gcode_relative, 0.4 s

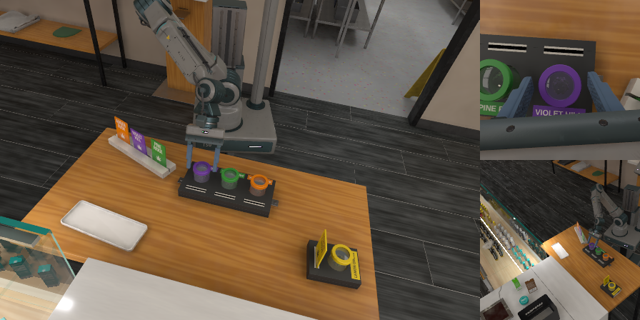R 466 -82 75, 51 -8 -85, -13 -99 2, 68. Camera 1151 -70 748, -72 11 -68, 5 99 10

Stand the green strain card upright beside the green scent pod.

G91 G1 X-0.8 Y-0.8 Z8.4 A0.0 B0.0 C-0.3 S68.3
